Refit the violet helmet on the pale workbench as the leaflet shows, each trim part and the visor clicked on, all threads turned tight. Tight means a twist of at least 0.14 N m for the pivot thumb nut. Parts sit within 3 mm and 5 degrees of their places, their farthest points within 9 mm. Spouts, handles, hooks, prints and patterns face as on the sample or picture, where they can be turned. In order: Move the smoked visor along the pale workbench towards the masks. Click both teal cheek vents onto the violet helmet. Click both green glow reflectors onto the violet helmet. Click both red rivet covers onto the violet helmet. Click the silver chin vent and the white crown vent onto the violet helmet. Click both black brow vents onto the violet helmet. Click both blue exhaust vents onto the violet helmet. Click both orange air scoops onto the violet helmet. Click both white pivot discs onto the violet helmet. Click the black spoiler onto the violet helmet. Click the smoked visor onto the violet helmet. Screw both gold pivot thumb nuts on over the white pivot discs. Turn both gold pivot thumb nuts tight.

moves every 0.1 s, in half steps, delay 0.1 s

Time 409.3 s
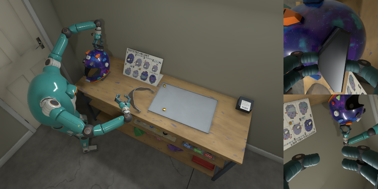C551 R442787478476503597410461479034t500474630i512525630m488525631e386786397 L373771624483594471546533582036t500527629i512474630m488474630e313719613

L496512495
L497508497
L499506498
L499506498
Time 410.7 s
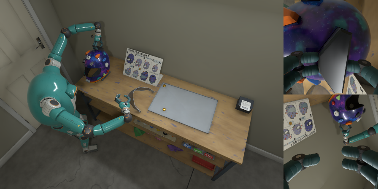C551 R442787478476503597410461479034t500474630i512525630m488525631e386786397 L372775622484594471546533582036t500528628i512475629m488475629e310720615

L495526491
L495526491
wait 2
L496518495
L497512497
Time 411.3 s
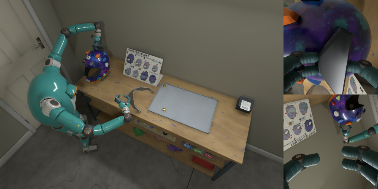C551 R442787478476503597410461479034t500474630i512525630m488525631e386786397 L372775622485594471546533582036t500528627i512475628m488475628e310720615

L498506501
L501500502
L501498502
L501496502t500478489i500520491m500519491
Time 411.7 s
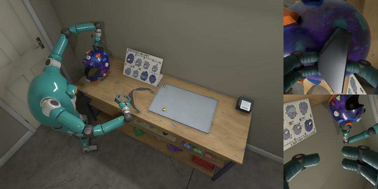C551 R442787478476503597410461479034t500474630i512525630m488525631e386786397 L372775622483594471546534582036t500527628i512474630m488474630e311720615

hold
L501494502
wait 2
Lt500483492i500516494m500515494
Lt500494497i500506498m500506498
